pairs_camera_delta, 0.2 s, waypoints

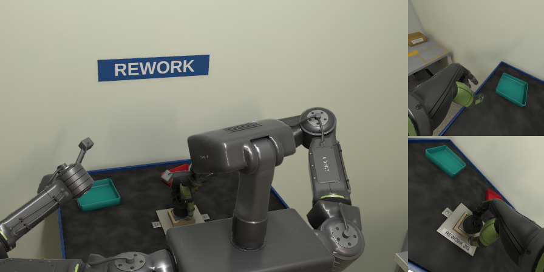R -61 200 1382, -5 89 46, -44 -43 79, 58, tips 8 10 124, 26 82 125, 8 85 126, -10 41 57, -22 41 52. L -361 154 1270, 12 44 89, 96 17 -21, 14, tips 15 -27 124, 15 -68 125, 6 -44 74, -10 -40 66, -21 -39 59. Base. Camera 867, 6 -89 -45

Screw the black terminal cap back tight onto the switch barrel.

R: position x=+7 y=-36 z=-24 rotation rx=+0.0 ry=+0.0 rz=+0.1 grip=+4 thumb thumb_x=+6 thumb_y=-2 thumb_z=+0 index index_x=-2 index_y=+4 index_z=+0 middle middle_x=-1 middle_y=+1 middle_z=-1 ring ring_x=+0 ring_y=-1 ring_z=+5 little little_x=+1 little_y=-2 little_z=+6 | L: position x=-1 y=+1 z=+0 rotation rx=-0.1 ry=+0.4 rz=+0.4 grip=+1 thumb thumb_x=+0 thumb_y=+0 thumb_z=+0 index index_x=+1 index_y=+0 index_z=+0 middle middle_x=+0 middle_y=+0 middle_z=+0 ring ring_x=+0 ring_y=+0 ring_z=+0 little little_x=+0 little_y=+0 little_z=+0 | base forward=-1 left=+0 turn_left=+0.0
